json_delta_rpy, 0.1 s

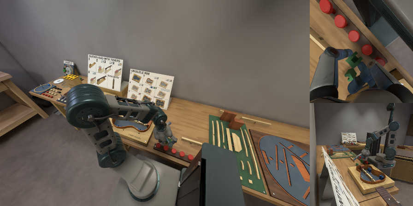R 21 -238 58, -18 -9 -98, 98 -2 -18, 25, tips 0 -46 158, -24 0 99, 0 -1 148, -126 0 136. Base. Head -69 43. Camera -31 86 693, 26 -68 -68, -94 -35 0

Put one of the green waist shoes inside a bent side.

{"arm": {"position": {"x": 14.2, "y": -6.5, "z": 16.6}, "grip": 0.06}}
